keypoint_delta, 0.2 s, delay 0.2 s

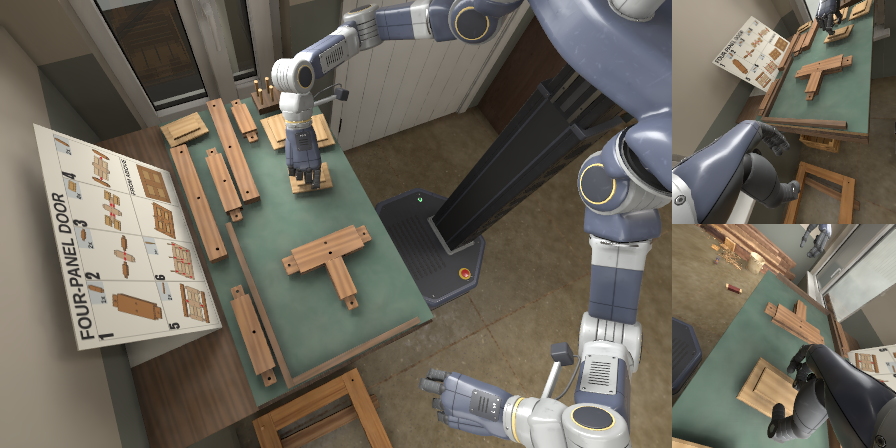R -2 776 462, 0 100 0, 23 0 -97, 31, tips 16 15 107, 16 78 108, 6 44 74, -10 40 65, -21 39 59. L 255 682 -22, 0 100 0, 94 0 -34, 46, tips 15 -16 124, 24 -77 125, 6 -77 125, -10 -40 66, -22 -39 60. Base. Camera 825, 7 92 39, 100 -8 0

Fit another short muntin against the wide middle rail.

R500511500499501504501501496t500500500i500500500m500500500r500500500l500500500 L500500500505500498496500501t500500500i500500500m500500500r500500500l500500500
